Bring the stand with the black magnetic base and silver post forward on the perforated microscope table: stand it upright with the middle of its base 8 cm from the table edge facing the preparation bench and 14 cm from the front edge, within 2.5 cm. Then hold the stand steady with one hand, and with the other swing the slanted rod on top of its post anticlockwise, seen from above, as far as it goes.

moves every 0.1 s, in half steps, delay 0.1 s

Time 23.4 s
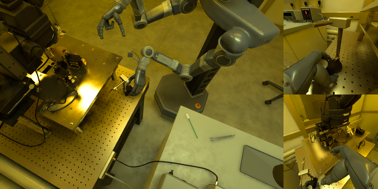C562 R468645405510578439402499482092t515493624i524601625m506600625r490540566l478539559e499673475 L486715374443580480476508597066t519486624i521403625m503407626r488409621l472413610e577716404

R521506443531492510500 L501498492501518494500t497506500i500504500m501503499r499495500l500497499
R521508443531492510500 L503498490501522494500t498502500i500507500m500506500
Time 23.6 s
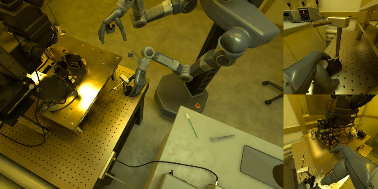C562 R470646399508586449402497479092t515493624i524601625m506600625r490540566l478539559e498667470 L486715373443581484483507598077t517495624i521400625m504405625r488402621l473412609e578717403

R521510443534494510500e498446460 L503498490501522494500i500507500r500504500
R523508442534494510500 L501500492501520494500i500506500r500507500
